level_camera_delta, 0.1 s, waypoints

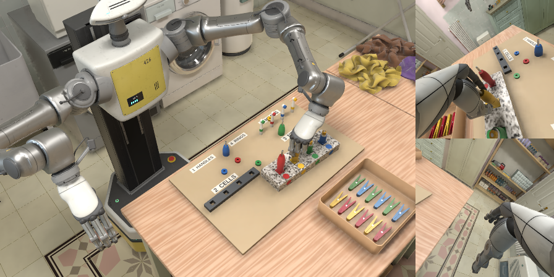R -321 826 491, 0 100 0, 57 0 -82, 104, tips 9 -10 133, 25 112 135, 7 113 135, -11 113 131. L 244 966 832, -2 100 2, 63 0 78, 18, tips 15 -26 134, 16 -74 135, 7 -46 72, -11 -46 64. Base. Camera 1076, -4 73 68, 100 6 0

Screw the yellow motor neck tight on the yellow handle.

R499501499 L500500500499400498501t501501500m500499507r500502506 B500500500
